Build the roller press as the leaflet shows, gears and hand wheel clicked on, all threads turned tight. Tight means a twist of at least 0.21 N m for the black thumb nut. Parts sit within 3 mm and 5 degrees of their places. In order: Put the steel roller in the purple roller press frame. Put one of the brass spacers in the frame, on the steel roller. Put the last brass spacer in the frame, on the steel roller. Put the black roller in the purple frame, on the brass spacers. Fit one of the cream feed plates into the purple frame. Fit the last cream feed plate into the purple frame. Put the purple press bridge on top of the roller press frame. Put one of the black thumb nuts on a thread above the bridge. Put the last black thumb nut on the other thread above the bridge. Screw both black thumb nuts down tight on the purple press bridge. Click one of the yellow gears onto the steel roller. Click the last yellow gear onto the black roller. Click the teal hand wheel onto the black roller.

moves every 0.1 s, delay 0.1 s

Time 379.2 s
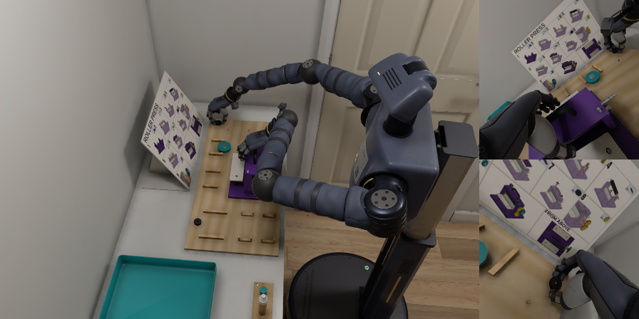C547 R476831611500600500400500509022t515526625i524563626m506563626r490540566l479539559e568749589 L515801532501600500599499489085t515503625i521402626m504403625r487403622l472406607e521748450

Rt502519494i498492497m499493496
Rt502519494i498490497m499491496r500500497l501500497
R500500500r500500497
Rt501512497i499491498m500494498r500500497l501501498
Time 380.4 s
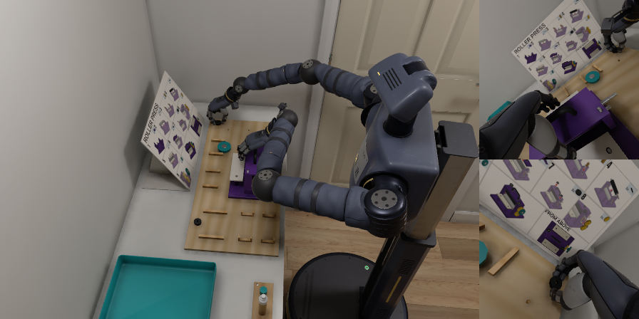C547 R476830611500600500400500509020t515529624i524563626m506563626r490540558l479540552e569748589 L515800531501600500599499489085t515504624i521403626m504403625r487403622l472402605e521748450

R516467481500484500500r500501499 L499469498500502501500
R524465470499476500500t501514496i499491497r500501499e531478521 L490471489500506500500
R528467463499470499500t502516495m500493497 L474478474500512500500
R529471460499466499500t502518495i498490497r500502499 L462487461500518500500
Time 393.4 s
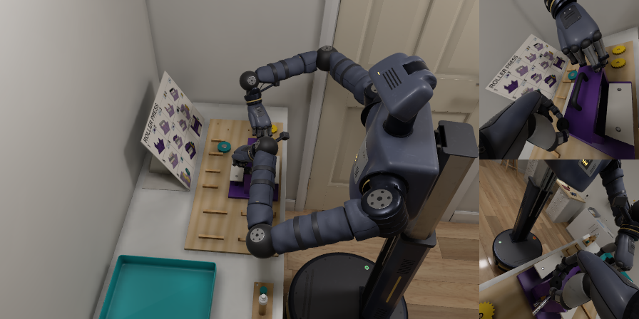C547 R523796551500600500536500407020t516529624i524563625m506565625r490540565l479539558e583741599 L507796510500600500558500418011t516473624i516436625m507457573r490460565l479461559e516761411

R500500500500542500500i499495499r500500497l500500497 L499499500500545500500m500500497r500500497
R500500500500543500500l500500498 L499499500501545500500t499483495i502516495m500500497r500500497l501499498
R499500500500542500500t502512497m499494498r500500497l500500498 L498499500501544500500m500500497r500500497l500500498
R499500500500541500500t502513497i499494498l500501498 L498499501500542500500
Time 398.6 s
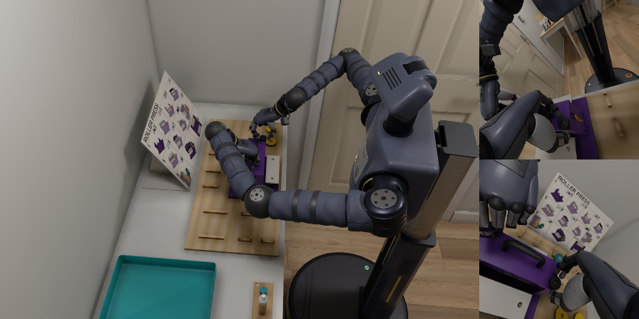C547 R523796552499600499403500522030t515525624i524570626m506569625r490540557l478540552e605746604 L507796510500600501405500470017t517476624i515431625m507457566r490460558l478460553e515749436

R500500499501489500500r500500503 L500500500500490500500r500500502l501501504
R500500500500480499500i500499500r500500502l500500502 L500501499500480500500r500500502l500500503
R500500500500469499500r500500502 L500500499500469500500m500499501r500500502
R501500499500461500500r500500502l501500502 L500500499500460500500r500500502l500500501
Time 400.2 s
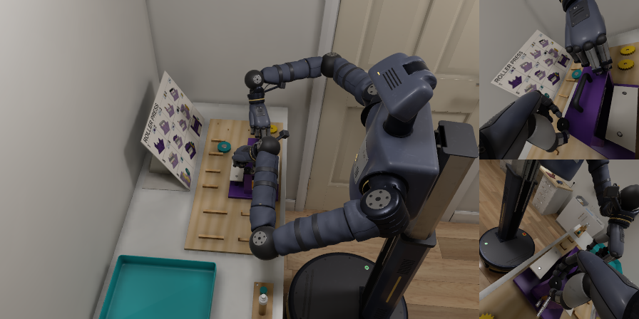C547 R523797551500600500521500402023t515527625i524565626m506566625r490541566l479539559e587748599 L507796510500600501571501430015t515475624i516433625m506457574r490460566l479461559e519767415

R500500500501508499500t500503499i500497499m500500499 L500500500499507500500i500505500
R500500500500526499500t500511497i499493499m500497498r500500499l500500499 L500500500499526500500t500498500i500502500
R501500500500541500500t500514497i499492499m500495498r500500497l501500497 L501501499499543500500t501491499i501507498m500500498r500500499l500500499
R501500501501547501500t501513497 L501501499500550500500t501484496i502514495m500500497r500500497l501500497
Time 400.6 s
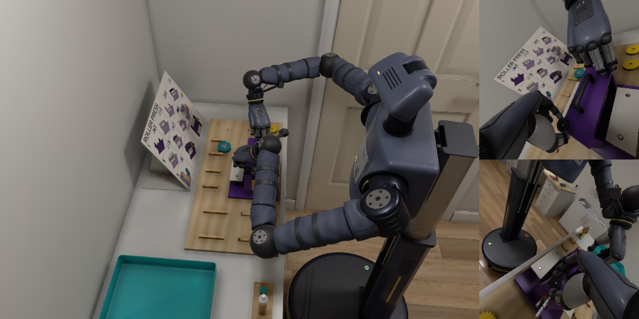C547 R522797551501600500517500402021t515528624i524564625m506565625r490541565l478539559e588748599 L507796510500600500570500428014t515476624i515436626m506457574r490460566l479461559e519767414

R500500501500548500500t502514496i499493498m499493497r500500497l501501497 L500500500500551500500t501483495i503517494m500500497e491479487
R500500500500546500500t503515496i498491498m499492497r500500497 L500499500500548500500t500483495i503518494m500500497r500500497l501499497e487467495
R500500500500543501500t503516495i498490497m499491497l500500498 L499499500501544500500m500500497r500500497l501500497e490474504
R500500501500541501500r500500497l500500498 L499499500501542500500m500500497l500500498
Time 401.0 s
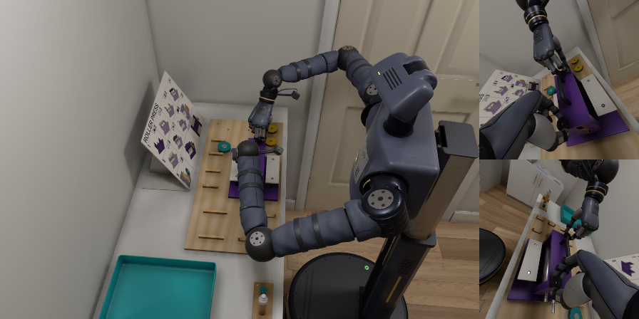C547 R523797551501600500449501414020t515530624i524563626m506565625r490541561l479540555e605743604 L507797510499600499503499400011t516472624i515437625m506456571r490460563l479461556e515757408

R500500501500539500500m500492497l500500498 L499499500500541499500m500500497r500500497l500500498
R500500501500537499500r500501497l500501498 L499499500500540499500
R500501501500538499500 L499499500500540500500t498484496m500500497r499499497l500499498
R500500501500542500500e494514497 L499499500500543500500
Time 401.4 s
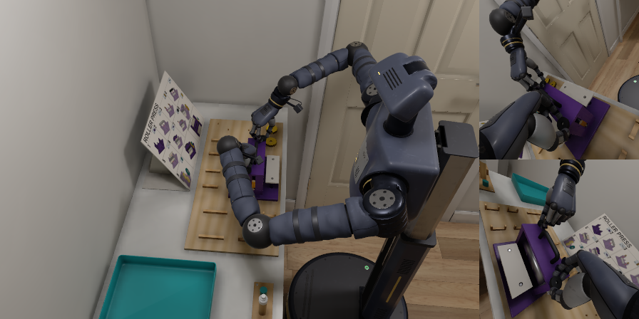C547 R523797551500600500410500457019t515530624i524563626m506565625r490541558l479540553e611740605 L507797510500600500445500417011t517472624i515436625m506456567r491460559l479461554e514755417

R500500501500542501500t501511497i499493498m500494498l500500499 L499499500500543500500t498489497i502512496r500500499
R499500501500533501500t500503499i500498499m500498499l500499500 L499499500500533500500t500497499i501504499m500500501r501501501l500501501
R499500501501520500500t500499500i500501500m500501500r500500501l500500501 L499499500500520500500t500501500i500499500m500500502
R500500501501502499500t500498500i500503500m500503500 L499499500499503500500t500503500i500499500r500500501
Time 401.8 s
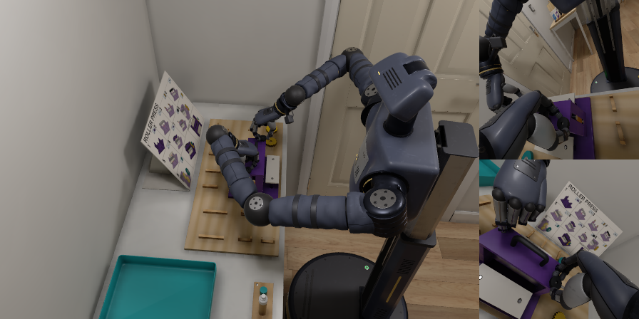C547 R523797551499600499401499513020t515529624i525563626m506565625r490541557l478540552e607747604 L507796510500600501408500460011t518472624i515435625m506456565r490460558l479460553e515751433

R500500500500486499500t500498500i499504500m500504500 L500500500499486500500t500504500i500498500e496500487
R500500500500471500500t500497500i499505500m500505500 L500500500500471500500t500504500i500498500
R501500499500462500500t500496500i499505500m500503500r500500502l501499502 L500500499500461500500t500501500
R500500499500460500500t500497500i500503500r500500504l501498503 L500500499500459500500i500498500m500500501r500500501l500500501
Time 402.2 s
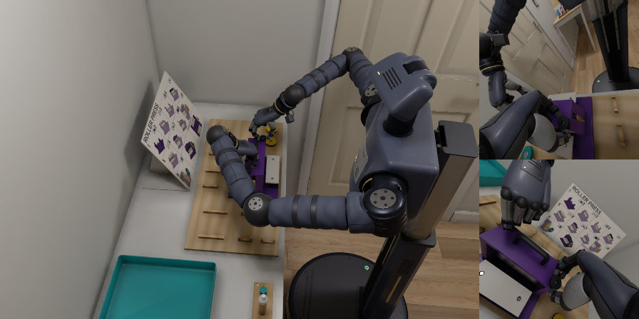C547 R523797552500600500400500496028t515526624i524568626m506569625r490541558l478541553e609745604 L507796510499600500416500446016t518476624i515432626m506456567r491460559l478461553e514752428

R499499500499460500500l501498503 L500499499501459500500t499500500m500501503r500500502l500500502
R499499501499460500500r499500503l500499503 L501500500501459499500t498501500m500501504e499500466
R499499500499460501500 L501500500500459499500r500500502
R500500499500459501500r500500502e481506497 L501500500500458500500m500500502r500500502l501500502e504511483
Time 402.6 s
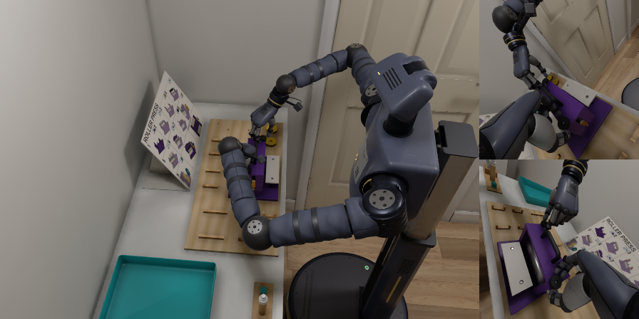C547 R523797552501600500420501440033t515523624i524571626m506570625r490541562l479538557e610742605 L507796510499600500464500407017t517476624i515430626m506457570r491460561l478461555e514754412

R501500499500456500500r500500502l500500501 L501500500501455500500m500500502e513534493
R500500499500453500500t500501500i500499500r500499503l500501502 L500500500501452499500t499500500i500502499m500499503r499500504l500500504e515537503
R500500500500452500500t500505500i500494500m500495500r500499502 L499500500500449499500t499496500i500506499l500500503
R500500499500451500500 L499500500499448500500i500505500
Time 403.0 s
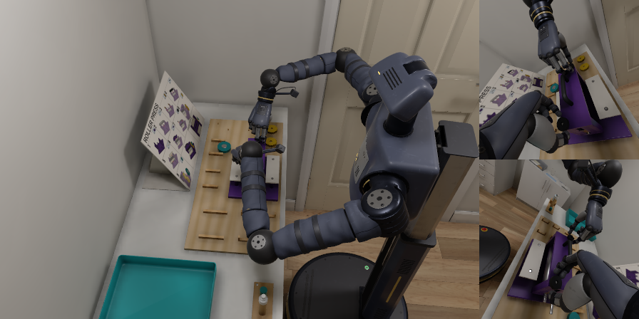C547 R523797551500600500474500403032t515523624i524570626m506569625r490541565l478539559e599746603 L507796510500600501530501405017t516477624i515430626m506457573r490460564l479461558e518764408

R500500500500458500500t500505500i500494500m500496500 L499500501500457501500t500496500r500500501
R500500500500471500500t500501500i500494500m500495500 L500500501500470500500t501499500i500501500
R500500500501489500500t500499500i500499500 L501500500499488500500t502492498i501506498m500500499r500500499l500500499
R501500500501506499500t500501500i500497499m501500500 L500501500499506500500t502486496i502512496m500500497r500500497l501500497
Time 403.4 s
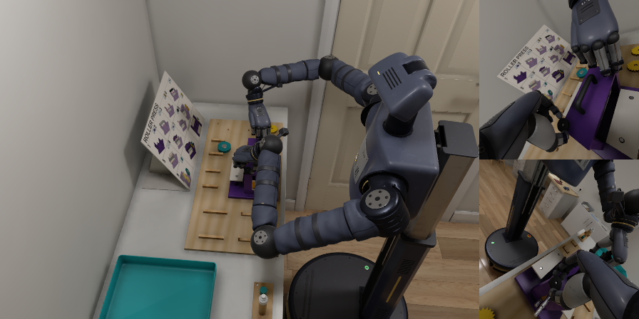C547 R522797551500600499533499406023t515527625i524565626m506565625r490540566l478539560e585751597 L507796510500600502580501441014t514475625i515435626m507457574r490460566l479461560e520769416

R501501501501524499500t500508498i499494498m500498499r500500499l501500499 L500501500499525500500t502483495i502514495
R500501501500540500500t501515496i499492497m500495497r500500497l501500497e535491514 L500501500499541500500m500500497r500500497l501499497
R500500501500548501500t503518494i498491497m499492496 L500501500499549500500t501484496i502514496m500500497r500500497
R501500501500549500500t503517495i498491497r500500497l501500497 L500501500500550500500m500500497l500500498e491480487
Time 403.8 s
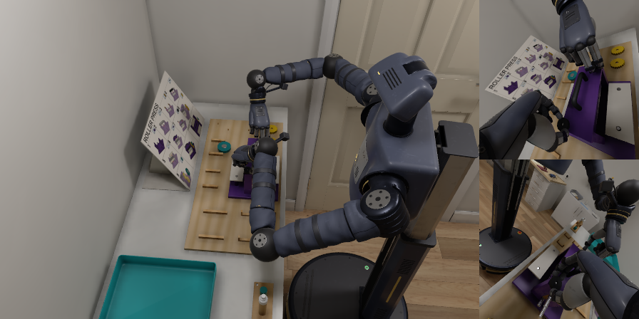C547 R523797551500600500502500400021t514528624i524563625m506564625r490540565l479539558e592749600 L507796510500600500557500418011t516472624i516437624m507456571r490460563l479461556e519767411

R500500501500547500500i498490497m500492497r500500497 L500501500500548500500m500500497r500500497l500500498e487468494
R500500500500545501500t504515496r500500497l500500498 L499501500500546500500e489471504
R500500501500543501500r500500497l500500498 L499501500500544499500t500485496m500500497r500499497l500499498
R500500501500541500500 L499501500500542499500
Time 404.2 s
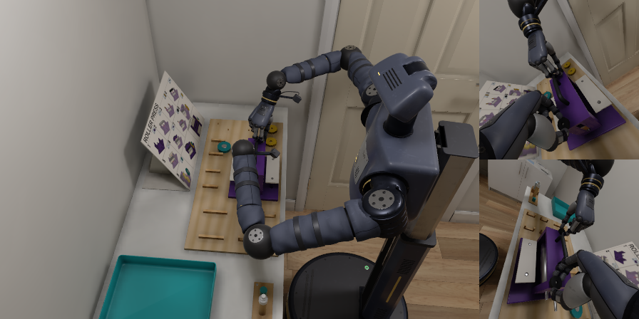C547 R523797551500600501437501423020t514529624i524564625m506563625r490540561l479539555e607743605 L507796510499600500488500401010t516472624i516436625m507456567r490460559l479460554e514756409

R500500500500539500500i498489497r500501497l500501498 L499501500500541499500i502515495m500500497r500499498l500499498
R501500500500540500500e503507499 L499501500500542500500
R501500500500543501500e495518496 L499501500500545500500
R500500500500542501500t502509497i499493498m500495498 L499501500500543500500t499491498i501509498m500499500
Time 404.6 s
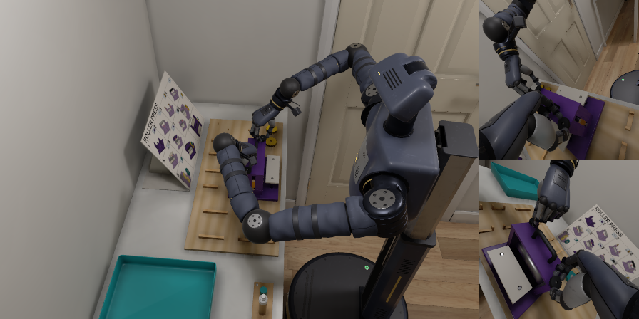C547 R523797551501600500404501472020t515529624i524564626m506563625r490541558l479540553e611743605 L507796510499600501432500427010t516471624i516436625m507456564r490459557l478459552e514754421

R500499500500532501500t500501500i500499500m500499500r500500501 L499501500499532500500t500499500i500502500m500500501
R500499500500519500500t500499500i500501500m500501500l500500501 L499501500499520500500t500501500i500499500l500500501
R500500500500509500500t500498500i500503500m500503500 L500500500499510500500t499503500i500498500
Rt500497500i500504500m500504500 Lt499504500i501498500
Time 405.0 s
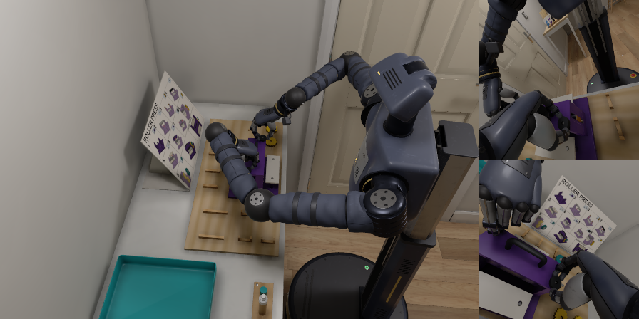C547 R523797551499600500402499520022t515528624i525565626m507564625r490541558l479540553e606750603 L507796510500600501405500467012t517472624i515434626m507456564r490459557l478459552e516751435

Rt500497500i500504500m500504500 L500501500
Ri500504500r500499501 L500501500500500500500
Ri499502500m500502500r500499503l500500502
Rr500498503l500500503 Lr500500501
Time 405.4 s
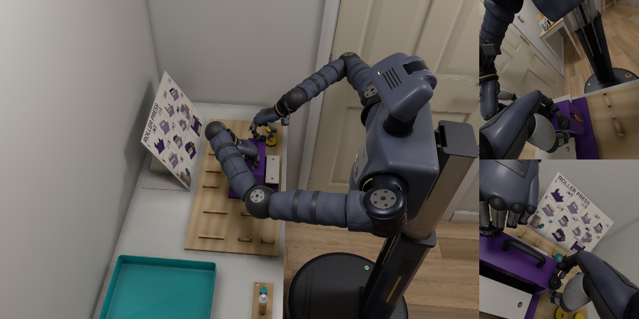C547 R523797551499600500403499522030t515524624i525569626m507569625r490540559l478540553e606750603 L507796510500600500405500470016t516476624i516432626m507456565r490459557l478459552e516750436

Rr500500502l500500503 Li499500500m500500502r500500502l500500501
R500500499500499499500t500499500r500500502
Rr500500502l500500502 Lt499500500i499499500m500500505r500500503l501501503
Rr500500502 Lt499501500m500500506r500500504l500501503
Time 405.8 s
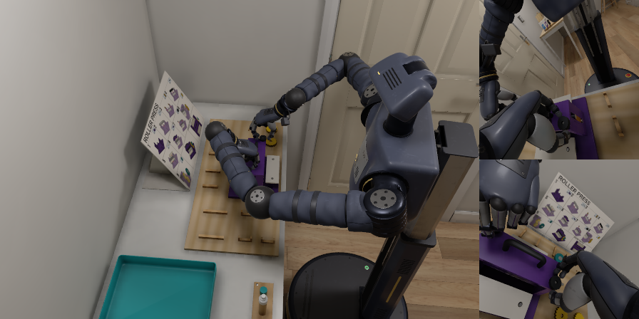C547 R523797551500600500402500522031t515524624i524570626m507570625r490539562l478540557e605750603 L507796510500600500405500470017t516476624i515431626m507456566r490459559l478459553e516750436

Rr500501503l501499502 Li500499500m500500503r500500504l500500503
Rl501499502 L500499499500499500500m499500502r500499503l500500502
R501500500500494500500l500499501 L500500499500494500500m499500502r500500502
R500500499500486500500 L499500499500486500500r500500502l500500501
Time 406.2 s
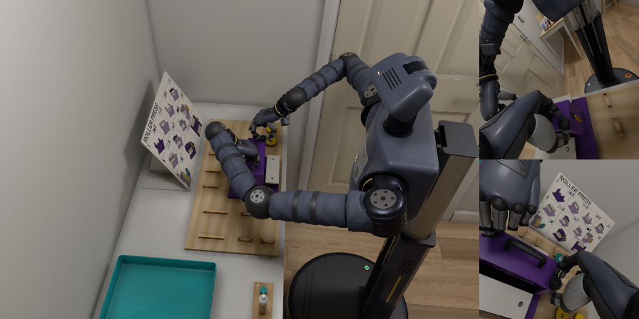C547 R523797551500600500402500521032t515523624i524570626m507570625r491540565l479540559e605751603 L507796510500600500405500470018t516477624i515430626m507456571r490459563l478459556e516750436

R500500498500473500500 L498500499500472500500m500500502l500500501e495507470
R500500499500461500500 L499500499500458500500m500500502r500500502
R500500500500458501500l501500500 L500500499501454500500r500501501l501501502
R500499500499459501500 L501499499501456500500e498504460
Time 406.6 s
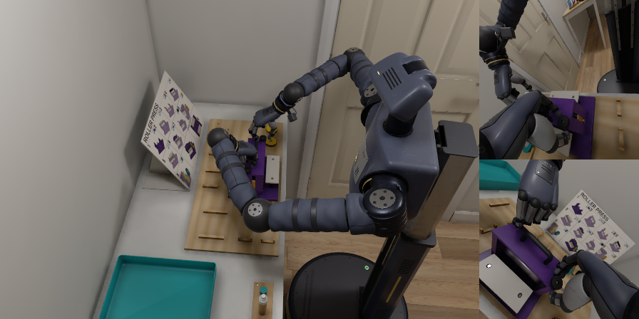C547 R523797551501600500402501483032t515523624i524570626m507570625r491540566l478539559e610745604 L506797510499600499425499434018t516477624i515430626m506457573r490459565l478460558e514753424

R500499500499460500500 L500499500501458500500l501501501
R500500500500460500500 L500500501501457499500
R500500500500458500500 L501501500500455499500e506517483
R500500500500455500500e473511495 L501501500500452499500e515538496
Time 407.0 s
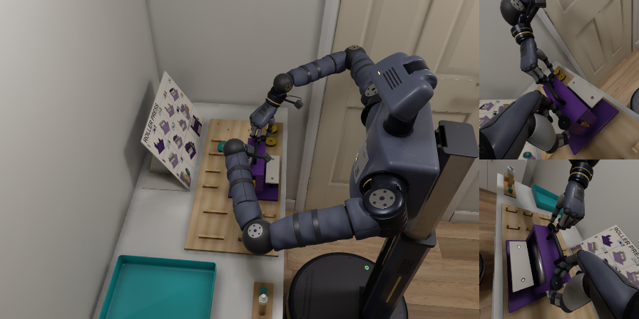C547 R523797551500600500429500429032t515523624i524570626m507570625r491540566l479539559e609745604 L506796510499600500481500402018t516477624i515430626m506457574r490460566l479461559e514754409

R500499499500453500500t500503500i500495499m500497500 L500500500500449500500t500498501i500504500e515537506
R500500498499451500500t500505500i500494499m500496500 L499499500500448500500t500496501i500506500
R500501499500452500500i500494500m500496501 L499500500500449500500t500495500i500506500
R500500500500463500500t500499500i500496500m500496500 L500500500500460500500t499494500i500506500
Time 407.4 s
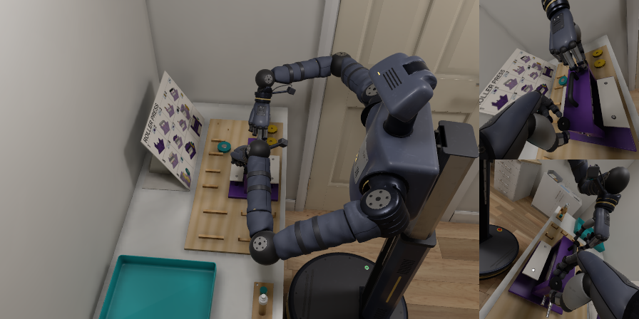C547 R523797551500600500492500400026t515526624i524566625m506567625r491540566l479539559e595751601 L507796510500600500553500415015t516475625i515433626m506457574r490460566l479461559e519768410

R500500500500476500500i500496500m500495500 L500500500500474500500t500498500i500506500
R501500500501494500500i500495500m500499500 L500500500499493500500t502495499i500504499
R501500500501511500500t500504499i500499499m500499499 L501501500498511500500t503487496i501510496m500500498r500500498l500500498
R501500501501529500500t501511498i499497499m500496498r499500498l500500498 L500501500499530500500t503481494i502516494m500500497r500500497
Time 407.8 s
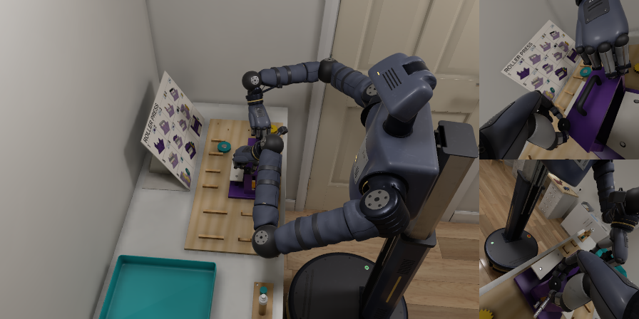C547 R522797551500600499530499404024t515525624i524563625m506563626r491540566l479539559e586753597 L507796510500600502582501443013t513475625i515436626m506457574r490460566l479461559e521771417

R501501501500542500500t502517496i499494498m499493497r500500497e537487514 L500500500499545500500t502481494i503517494m500500497l501500497
R501500500500547500500t502516496i498492498m499491497r500500497l501500497 L501500500500550500500m500500497r500500497
R500500500500547500500t503516496i498491497r500500497 L501500500500550500500t500482495i503517494m500500497r500500497l501499498e491480489
R500500500500545500500m500490496r500500497l501500498 L501500500500549500500m500500497r500500497l500500498e487469497
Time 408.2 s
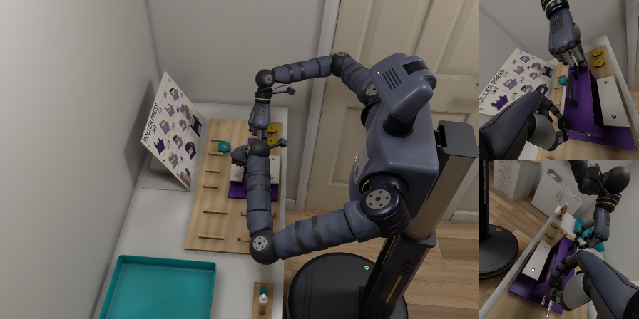C547 R523797551500600500473500404020t514528624i524562625m506563625r490540563l479539557e599749602 L507797510500600500535500406010t516472624i515437625m506456571r490460563l479461556e518766409

R501500500500543500500r500500497l500500498 L500500499500547499500e489472507
R501500500500542501500r500500497l500500498 L499499499500544499500m500500497r500500497l500500498
R501500500500541501500 L499500499500543500500
R501500500500540500500r500501497l500501498e505507499 L500500499500543500500t499484495m500500497l500499498
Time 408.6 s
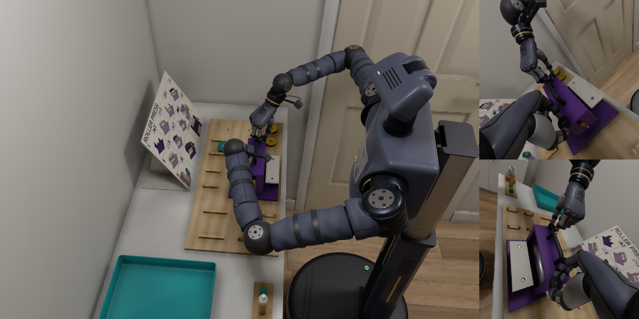C547 R522797551500600500420500440020t515528624i523562625m506563625r491540560l479539554e610743605 L507796510500600500466500406010t516471624i515436626m506456568r491460559l479461554e514756412

R502500500500542500500e498519496 L500500499500546500500i503519494m500500497r499499498l500499498
R501500500500544500500t501512497i499493498m500492497 L499500499499547500500t499488497i502516496r500499499
R501500500500536500500t501504499i500497499m500497499r500500501l500499500 L499499499499538500500t500496499i501506499m500500501l500500501
R501500499500524500500t500499500i500501500m500501500l500499501 L500499498499525500500t500501500i500500499r500501501
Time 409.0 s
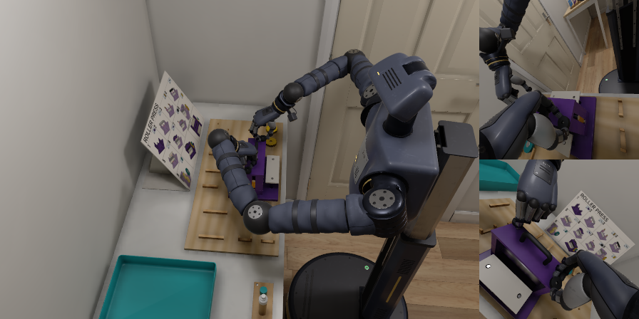C547 R523797551500600500400500490019t515529624i524563625m506563625r491541557l479540553e609749604 L507797510499600501419500441009t516470624i515435626m506456564r490460557l479459552e515753429

R501500499501506500500t500498500i499502500m500502500r500499501 L500500498499506500500t499503500i500499499r500501501
R501500499501489500500t500497500i499503500m500502500 L500500499499489500500t499504500i500498499m500500501e497499489
R501500499500472500500t500496500i500504500m500503500 L500500498499472500500t500505500i501497500
R501500499500460500500i500505500m500505500r500500503l500500502 L500500499500458500500t499504500m500501503r500500502l501501502
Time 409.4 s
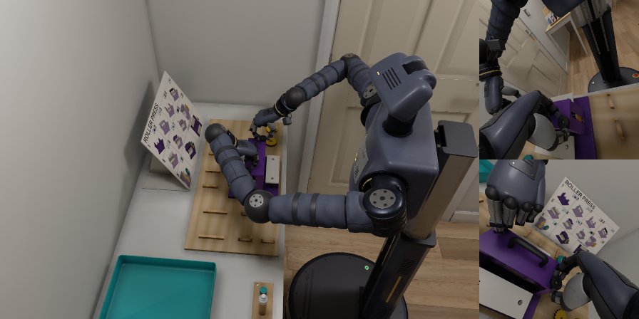C547 R523797551500600500401500514024t514527624i524565625m506566626r491540559l479539553e608751603 L507797510500600501407500462013t517472624i515432626m506456566r491460558l478460553e515751432

R500499500500457500500 L500500499501453500500i500498500m500500506r500500505l500501504
R499499500500458500500t501499500m500502500r500499503l500501504 L500500499501455499500i500499500m500500506r500499505
R499499500499459501500r500500502l500500503 L501500500500456499500i499500500m500499505r500500503l500500504
R499500500499459501500r500500502l500500503 L501500501500456499500i500501500m500500502r500500502l500500502
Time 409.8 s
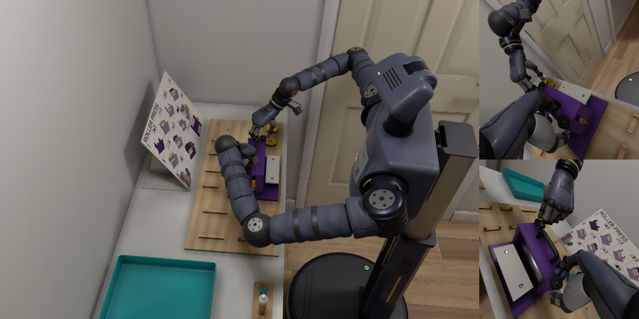C547 R523797551501600501413501451032t514523624i523570625m506571626r491539562l478539556e611746604 L506796510499600500453500412019t516477624i515429626m506457571r491460562l478461556e514756415

R500500501500457500500 L502500501500455500500m500500502r499500502l500500502e508520485
R500500500500454500500r499500502 L501500500500452500500e516539498
R500499499500452500500t500504501i500495500m500494500r499501503l501500501 L499500499500448500500t500496500i500506500r500499502l501500501e515534508
R500500498500451500500t500504500m501495500 L499500500500447500500
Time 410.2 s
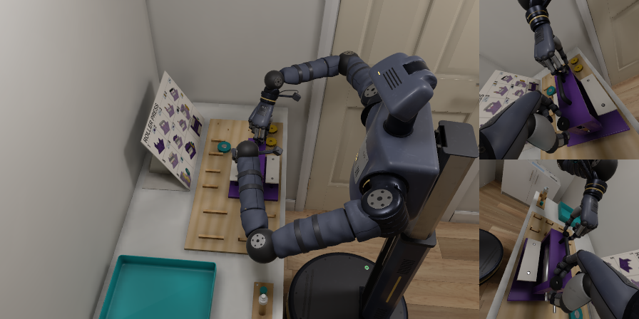C547 R523797551500600500460500408032t515523624i523570625m506569625r490539564l478539559e603750603 L507797510500600500520500402018t516477624i515429626m506457574r490460565l478461559e517764408

R500500498500454500500t500505500i500495500m501495500e460508487 L500500500500450500500i500506500r500500501
R500500499500465500500t500505500i500494500m500495500 L500500500500463500500t499501500i500506500
R500500500500480500500t499500500i500495500m500495500 L500500501500479500500i500506500
R500500500501498499500i500494500m500499500 L501501500499497500500t501500500
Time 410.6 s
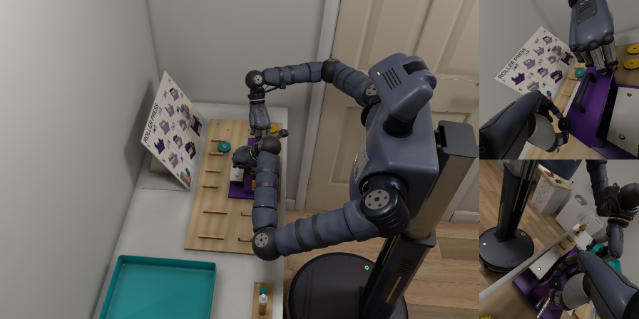C547 R523797551499600499524499403023t517526625i523564626m507563626r490540566l479539559e588754597 L507796510500600501578501438014t514475624i515436626m506457574r490460566l479461560e521771416

R500501500501515499500t499506498i500498499m500497498 L501501499499515500500t502491499i501506498m500500499r500500499l500500499
R500501500501532500500t500514496i499496498m500495497r500500498l500500498 L500501499499533500500t502485497i502512496m500500497r500500497l500500497
R500501501501543500500t501520494i499493497m499492496r500500497 L500501500499546500500t501482495i503517493
R500500500500546500500t502520495m499491497r500500497l501500497 L500501500499550500500t501482495i503518493m500500497r500500497l501500497
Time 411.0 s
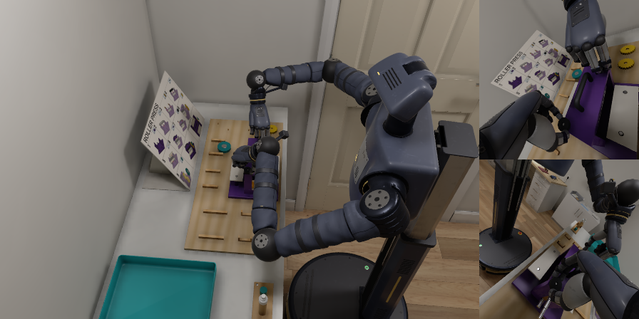C547 R523797551500600500505500400021t516527624i524561625m507563625r490540566l479539559e592754599 L507796510500600500565501424012t515474624i515437626m506457573r490460565l479461558e520770413

R500500500500546501500t502518495m499490496r500500497 L500501500500550500500t500483495m500500497r500500497e491481491
R500500500500545501500i498492497r500500497l501500498 L500500499500548499500t500484496i503518494m500500497r500500497l501499498
R500500500500543500500r500500497l500500498 L500500499500547499500m500500497r500500497l500500498e494486511
R501500500500541500500r500500497l500500498 L500500499500546499500
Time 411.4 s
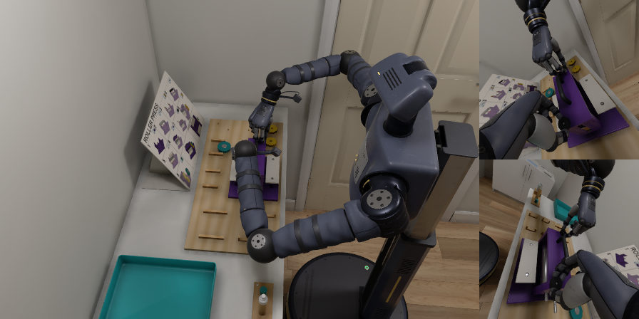C547 R523797551500600500446500416019t516528624i524561625m506563625r490540562l479539556e607748604 L507796510499600500505500400011t515473624i515437625m507456570r490460562l479461556e517762409

R501500500500541500500 L499500499500544500500t500485496m500500497r500499497l500500498
R501500500500542500500r500501497l500501498e503512498 L499501499500545500500e499488534
R501500500500544499500 L500501498500548500500t500487496m500500497l500499498
R501500500500542500500t502511497i499494498m500493497r500500499l500500499 L500500498500546500500t500492498i502513496m500500499
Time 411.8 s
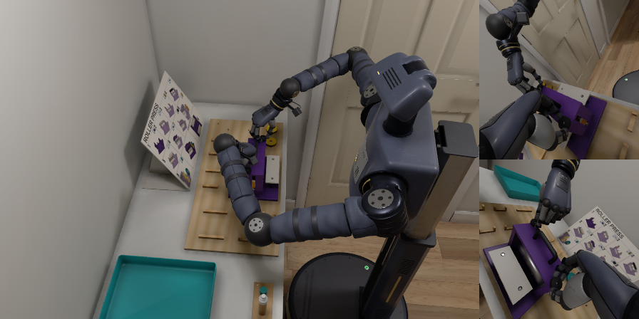C547 R523797551500600500407500463019t516529624i524562625m506563625r490540559l479540554e612747604 L507796510499600500441500419010t515471624i515436626m507456566r490460558l479460553e515758421

R500500500501533500500t501502500i500498500m500498500r500499501l500499501 L499500498499534499500t500498499i500503499m500500501r500500501l500500501
R501499500501521499500t500499500i500501500m500501500 L499500497499521499500t500501500i500499500e502487522
R501499500501510499500t500497500i500502500m500502500r500500501 L499500497499510500500t500503500i500499500
Rt500496499i500503499m500503499 L500500498t500504500i500498499
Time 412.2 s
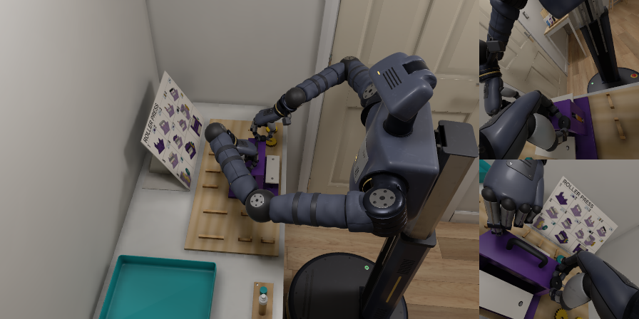C547 R523797551499600499402500519022t516528624i524563626m506565626r490540559l478540553e607755602 L507796510500600501406501467011t515471624i515433626m507456566r490459558l478460553e516752436

Rt500495500i500505500m500505500r500500501l501500501 Lt500505500i500497499m500500501r500500501
R500500500500500500500t500497500i500506500m500504500r500500503l500500503 L501500499500501500500i501497499m500500504r500501504l500500502
Rr500500504l500500503 Lt500502501m500500505l500500503
Ri500501500l500500503 Li501500500m500500506r500500504l500500503
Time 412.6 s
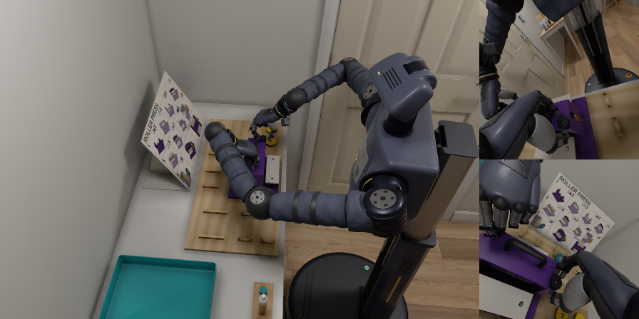C547 R523797551500600500402500522031t515523624i524569625m506570626r490540560l479539555e606755601 L507796510500600501405500470018t515476624i515429625m507456568r490460560l478460554e516751436

R500500500500498500500r500501503 L500500500500498500500i500501500r500499503l500500503
R500500500500491500500r500500502l501500502 L500500500500491500500r500500502
R501501500500481500500r500500502 L500500500500480500500r500500502
R501501499500468499500 L500500499500467500500m499500501l501501502e495510465
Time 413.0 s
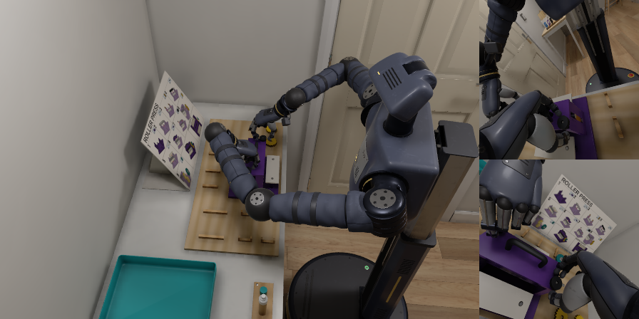C547 R523797551500600500401500516033t515523624i524570625m506571626r490540564l478539558e607754602 L507797510500600501407500464019t515477625i515429625m507457573r491460564l478460558e516752435

R500500499500460500500l500500501 L500500499500457500500
R499498500500458501500 L500500499500455500500
R500499500500459500500r500500501 L500500499501456500500
R500500501500459500500 L500500500501456500500
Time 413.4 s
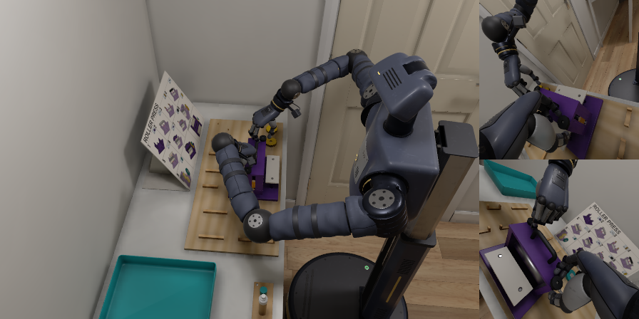C547 R523797551500600500408500462033t515523624i524570625m506571626r490540565l479539559e612747604 L507797510499600500442499419019t515477625i515429625m506457574r491460566l479461560e514756418

R500500500499458500500 L501500500500455499500e504510477
R500500499499456500500 L501500500500454499500e510523488
R500500499500455500500 L500500500501453500500
R500500500500455500500t500504500i500495500m500494499 L499500500500451500500t501494500i500504500
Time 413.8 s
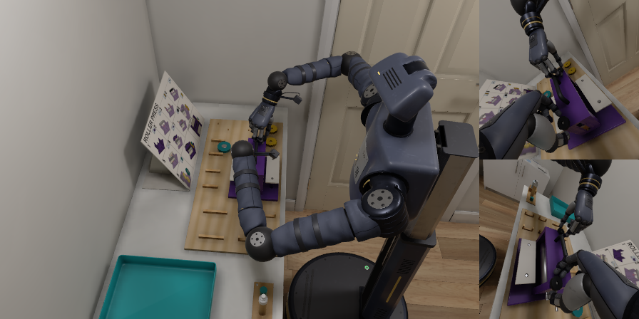C547 R523797551500600500448500414033t515523624i524570625m506571626r490540566l479539560e605751603 L507797510500600500506500400019t515477625i515429625m506457574r491460566l479461560e517762408

R501500498500453500500m501496500 L499500500500450500500
R500500498500459500500i500495500m500495500 L499500500500457500500t500495500
R500500499500471500500t499500500i500495500m500496500 L500500500500470500500t500500499i499504500
Rt499499500i500495500m500495500 L500500501i500504500
